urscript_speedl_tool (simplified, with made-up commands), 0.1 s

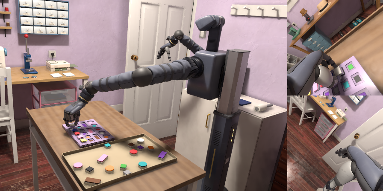R 186 303 1963, 0 100 0, -74 0 68, 96, tips 15 -12 123, 21 106 124, 4 106 125, -13 107 122, -28 104 102. L -335 571 1204, 0 100 0, 82 0 58, 12, tips 15 -28 124, 16 -64 125, 6 -45 63, -10 -43 56, -22 -42 51. Camera 616, 2 30 95, 100 -8 0

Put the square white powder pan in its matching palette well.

right: speedl(in_tool([0.000, 0.000, 0.000, 0.00, 0.00, 0.00]), a=5)
right: rq_move(0)
right: set_thumb([0.000, 0.000, 0.000])
right: set_index([0.000, 0.000, 0.000])
right: set_middle([0.000, 0.000, 0.000])
right: set_ring([0.000, 0.000, 0.000])
right: set_little([0.000, 0.000, 0.000])
left: speedl(in_tool([0.002, 0.008, 0.022, 0.00, 0.01, -0.06]), a=5)
left: rq_move(255)
left: set_thumb([0.000, 0.000, 0.000])
left: set_index([0.000, 0.000, 0.000])
left: set_middle([0.000, 0.000, 0.000])
left: set_ring([0.000, 0.000, 0.000])
left: set_little([0.000, 0.000, 0.000])
